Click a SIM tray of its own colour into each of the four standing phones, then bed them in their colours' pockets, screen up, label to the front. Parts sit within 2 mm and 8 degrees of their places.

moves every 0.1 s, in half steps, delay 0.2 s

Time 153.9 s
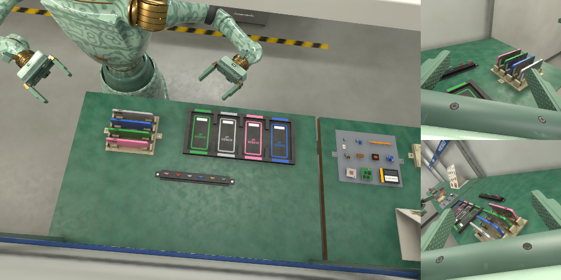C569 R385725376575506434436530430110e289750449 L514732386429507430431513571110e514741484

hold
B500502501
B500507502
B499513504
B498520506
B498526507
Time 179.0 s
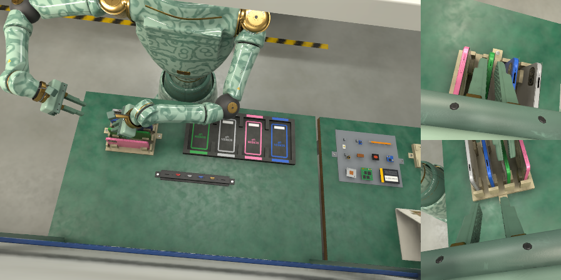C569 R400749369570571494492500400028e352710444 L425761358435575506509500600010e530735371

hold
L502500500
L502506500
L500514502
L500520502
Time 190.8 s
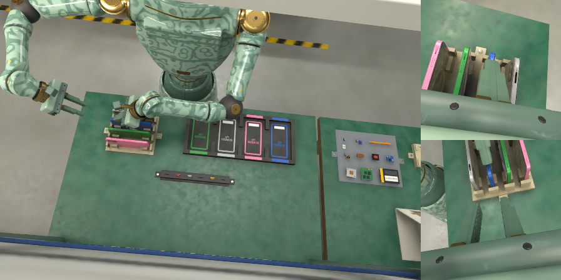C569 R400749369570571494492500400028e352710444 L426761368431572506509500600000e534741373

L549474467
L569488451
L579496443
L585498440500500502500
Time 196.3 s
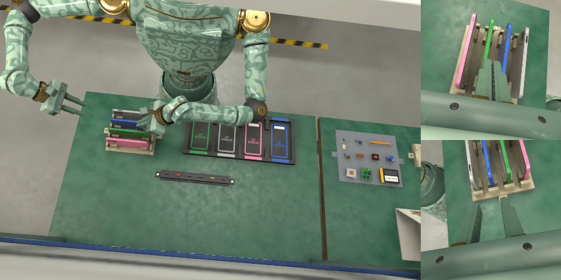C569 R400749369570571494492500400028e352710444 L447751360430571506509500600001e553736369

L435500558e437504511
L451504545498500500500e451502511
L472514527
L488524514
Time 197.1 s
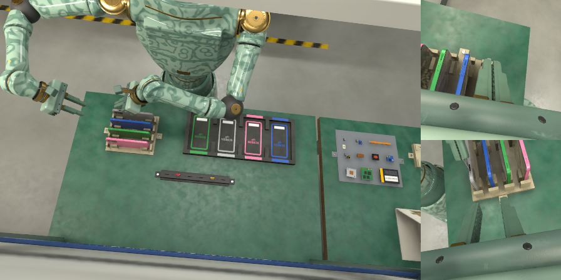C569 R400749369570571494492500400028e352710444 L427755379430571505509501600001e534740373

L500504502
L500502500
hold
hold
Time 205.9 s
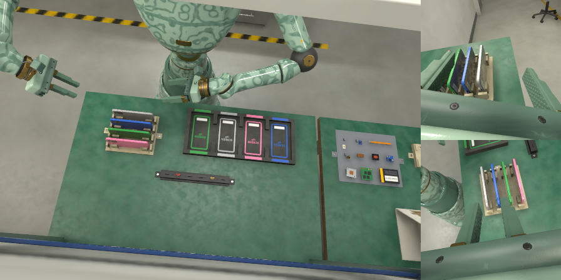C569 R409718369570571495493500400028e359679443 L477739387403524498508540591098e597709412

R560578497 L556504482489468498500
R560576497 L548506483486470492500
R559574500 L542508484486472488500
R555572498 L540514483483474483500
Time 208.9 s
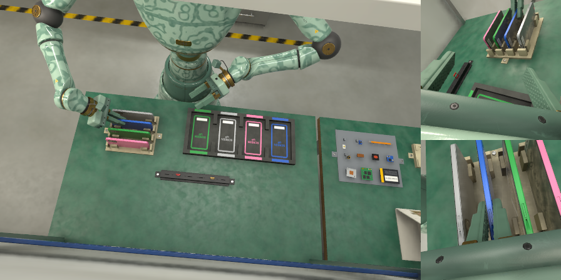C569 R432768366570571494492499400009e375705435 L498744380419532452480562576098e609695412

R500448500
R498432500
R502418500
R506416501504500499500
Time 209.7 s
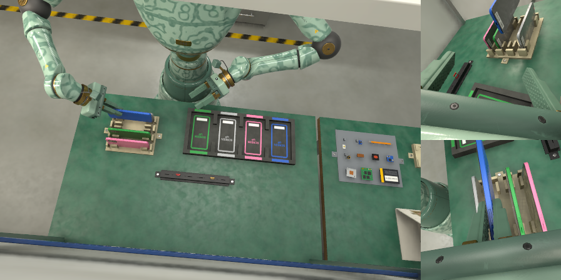C569 R435745366568573497491504401009e369695434 L498744380419532452480562576098e609695412

R565498499534502510500
R563500499534502510500
R563502499532502511500
R563506499532504511500
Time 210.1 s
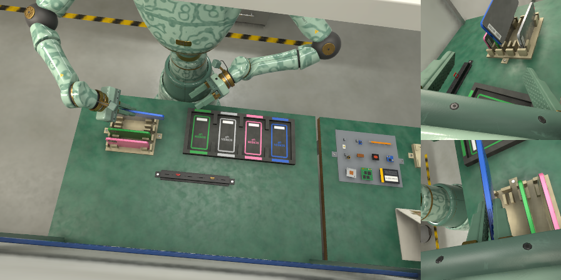C569 R448743365563576514489527404009e376695423 L498744380419532452480562576098e609695412

R563508499534504510500
R565510499534502508500
R565512499532502509500
R562514497532504511500
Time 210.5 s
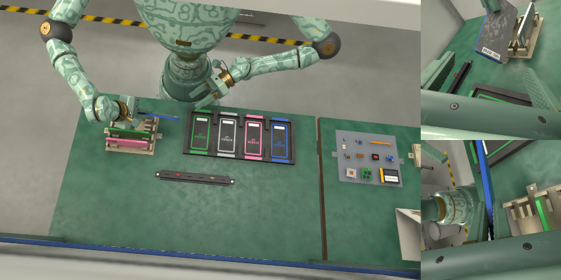C569 R462745365558575533484550415009e390695409 L498744380419532452480562576098e609695412

R557512498530504509500
R548510498524502508500
R535508500517500505500
R520504500511500504500
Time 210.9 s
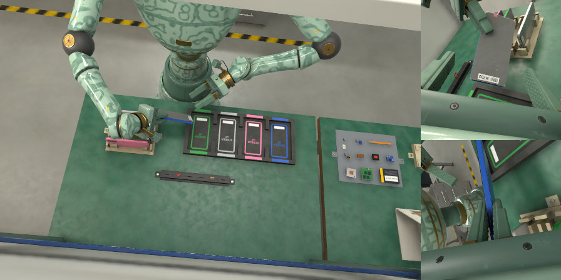C569 R477749364553568551477569432009e413695398 L498744380419532452480562576098e609695412

R508500501
hold
hold
L500500502
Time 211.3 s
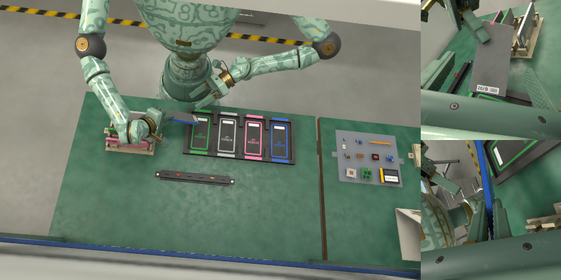C569 R479750364551566554476572435009e418694396 L498744380419532452480562576098e609695412

hold
L491504497
L482510491500500502500
L471518483
L460524479502500502500
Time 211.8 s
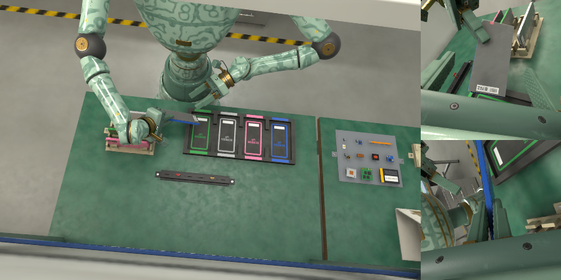C569 R479750365551566554476572435009e418694396 L497745380418532452479561576098e607696411

L458524479
L462522480
L468520481
L475516482
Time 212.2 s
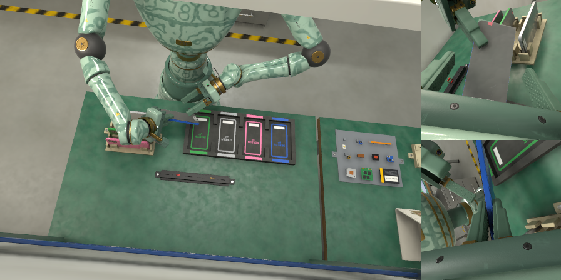C569 R479750364551566554476572435009e418694396 L489750375418532452479560577098e598702406

L481512485502500500500
L486508488
L491504495
hold
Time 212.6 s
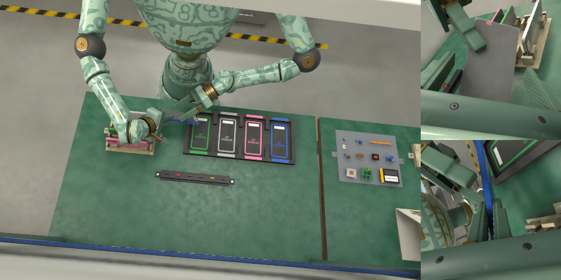C569 R479750364551566554476572435009e418694396 L484753372418532453479560577098e594704404

hold
L500498502500500500460
L500498502500500500460
L500500500500500500460
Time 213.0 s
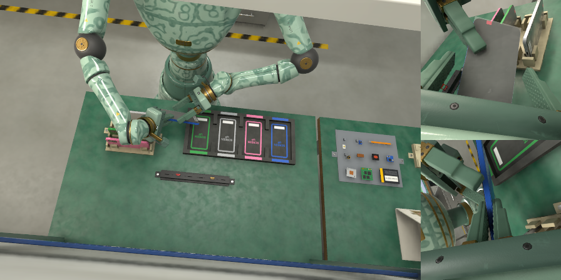C569 R479750364551566554476572435009e418694396 L482754371418532453479560577086e593705403

L500500500500500500490
L500498500500498500490
L500498500500498500490
hold
hold
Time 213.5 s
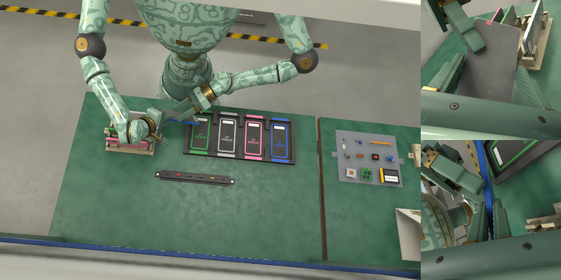C569 R479750364551566555476572435009e418694396 L482754371418532453479560577074e593705403

hold
hold
R500498502500502500524
hold
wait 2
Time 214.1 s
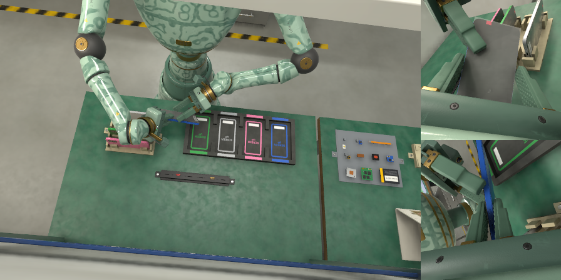C569 R479749365552566554475572435027e418694396 L482754371418532453479560577074e593705403

R497496496
R494488487 L500498502
R490476475 L506498501
R486464466 L514500500502496502500
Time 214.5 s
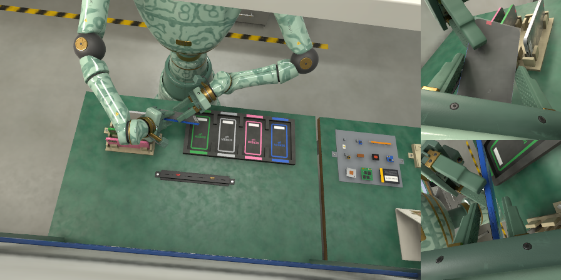C569 R479749364552566554475572435033e418694396 L482754371418532452478560577074e593705403

R478468469496498499500 L530502497505490503500
R473484483487498496500 L549502491509484503500
R468498493483500493500 L563502491513478504500
R465504498481500493500 L577504488515472505500
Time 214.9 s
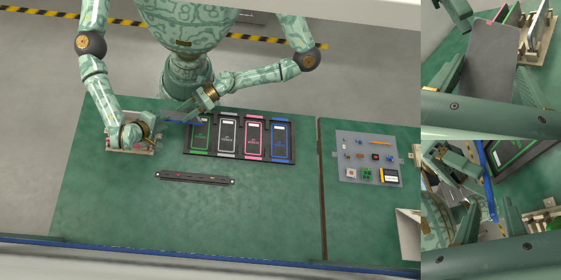C569 R474743357552568552477569432033e418688394 L489755370421533448472556578074e597704407

R464508500479498494500 L585504487517470507500
R465510500479498494500 L589504486517470507500
R464510500479498494500e450518529 L589506488517468507500
R464508500478498492500 L587506489517468505500
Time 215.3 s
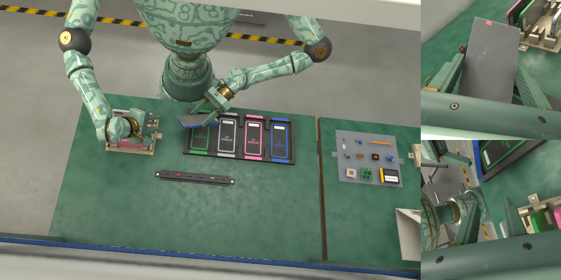C569 R466744356555573541481559421033e405691399 L508756367433538436452544576074e607701416

R464506500478498492496 L587506487517470505500
R464508500479498494500 L589508486517470507500
R465508500479498494500 L587510489517470507500
R465508500479500494500 L589512488517468505500
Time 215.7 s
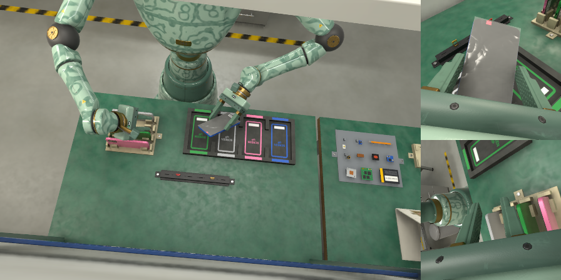C569 R458746356559576529485545412029e395694405 L527758364447545428433530568074e615695423

R465508500481500493500 L588514491517470505500
R464506500478498492500 L590514490517470505500
R464506500478498492500 L590516490517468505500
R465508500479498494500 L590518490517468505500
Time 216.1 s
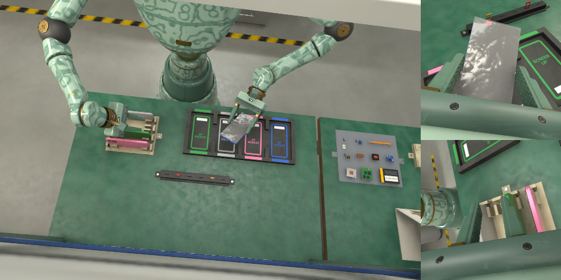C569 R451748356562576518487533406029e389695411 L545761362461553424419520556074e619690427

R465508500479498494500 L590520490517470507500
R464506500479498494500 L588520491517470507500
R464506500479500494500 L590522492517468505500
R465506500478500492500 L588522493517470505500
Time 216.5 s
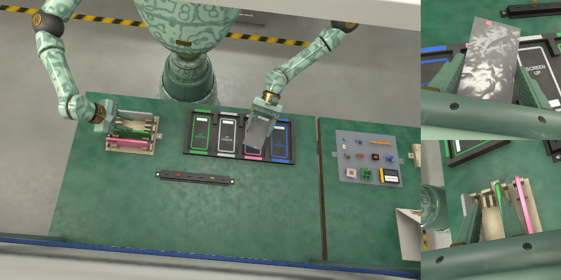C569 R442750356566575505491515401029e380697420 L567766359478563425406508534074e623682431

R469504499483498493500 L582520494517472505500
R478504500487498496500 L570516494515476503500
R488502500493500497500 L554512495511482502500
L536508498507488503500
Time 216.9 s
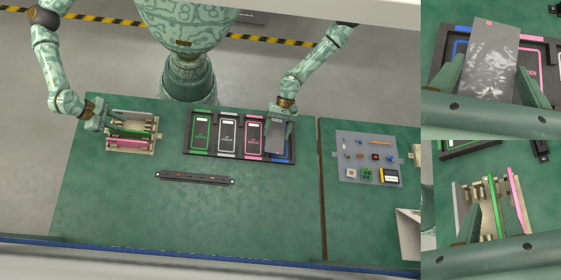C569 R435751356570572495492501400029e376699426 L585771357491572431401501514074e624679432

R498500500 L518502501504492501500
L506498501
L500498500
hold
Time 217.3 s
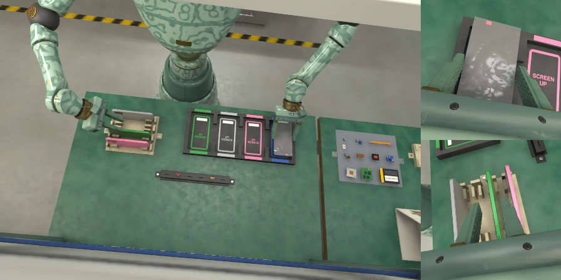C569 R435751355570571495492501400029e376699427 L590772357495574433400500507074e625678432

R500498502498500500500
hold
R500500500
R498506500 L498502502
R494516501 L496508503
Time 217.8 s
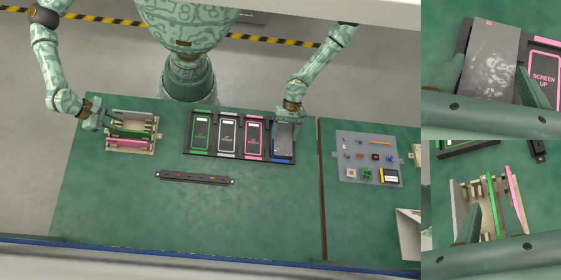C569 R435751356570571494492500400029e375699427 L590772357495574433400500507074e625678432

R490530504 L494516501498500502500
R487542504 L492524501
R486548502 L492528503500500502500
R490548502498500500500 L496528503
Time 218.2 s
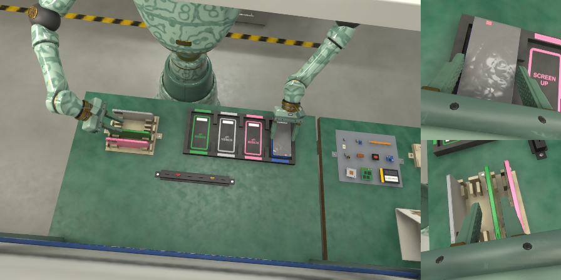C569 R434755356570571494492500400029e376700427 L590774357494574433400499508074e624680431

R496540501 L498522502
R498530502 L500514502
R500520502 L500506502
hold
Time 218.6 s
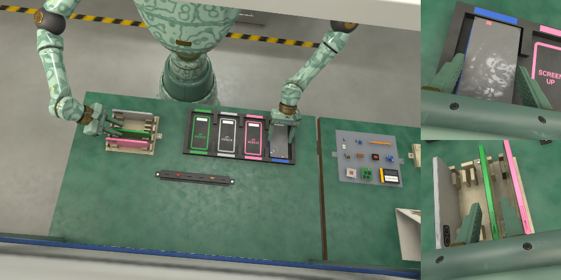C569 R431766356570571494492499400029e380704427 L589781357494574433400498508074e622685430

R500502500
R498500500500500500472 L500500500500500500510
hold
R500498500
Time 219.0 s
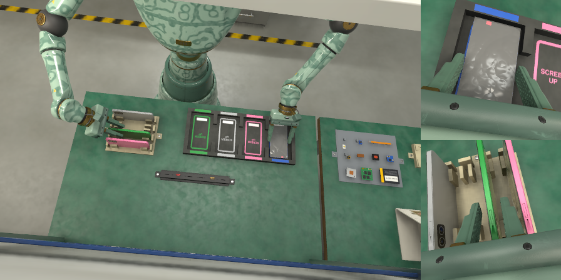C569 R432768356570571494492499400029e380705427 L589781357494574433400499508074e622685430

hold
hold
hold
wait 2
R500496500
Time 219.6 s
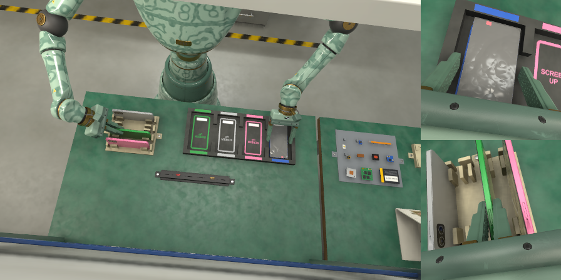C569 R431768356570571494492499400009e380705427 L589781357494574433400499508084e622685430

hold
hold
R500498502
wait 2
L500498502499500496500
L499496504499500492500
L499492506500500486500e498496490
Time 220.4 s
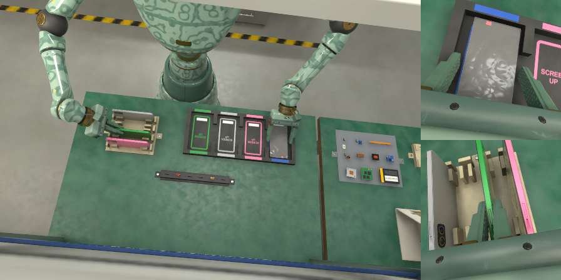C569 R431768356570571494492499400009e380705427 L589781357494574433400499508084e622685430

L499490506499500482500
L501490504499500484500
L502494502498500490500
L508496501499500496500
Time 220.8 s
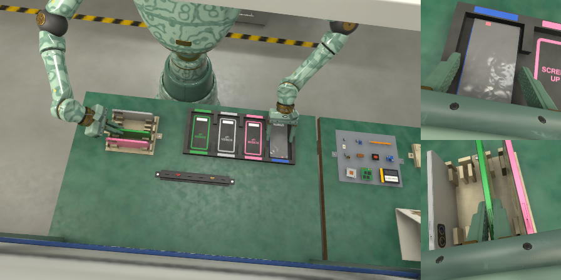C569 R431768356570571494492499400009e380705427 L588780358502574432401510508084e622685429

L510498498
L510500498
L508500499
hold
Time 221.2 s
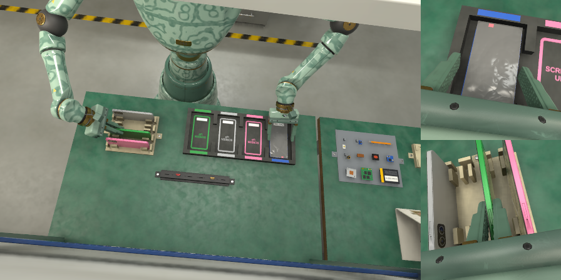C569 R431768356570571494492499400009e380704427 L590779358504573432401513508084e622684429

hold
hold
R500486500 L498486500
R500470500 L496470501
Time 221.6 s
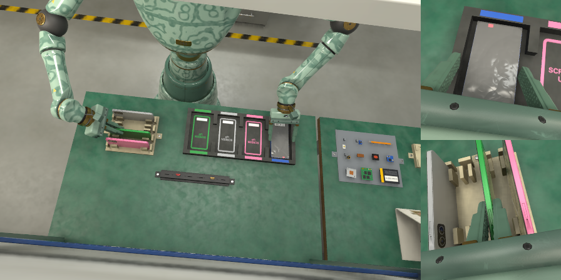C569 R431768356570571494492499400009e380705427 L591779358504573432401513508084e622684429

R500448502 L496454503500502498500
R500430502 L492444501498504498500
R500420502502500498500 L476452504494508499500
R504418501504500499500 L461464509492516499500
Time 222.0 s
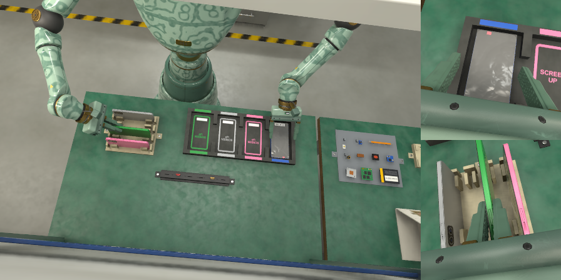C569 R432757356570571494492499400009e376700428 L590770358504573432401514509084e624678431

R517440503509500503500 L443470512489524498500
R531466505515502503500 L429470514485530497500
R546490508523502506500 L424470517483532497500
R557502510530502509500 L422468518483532497500
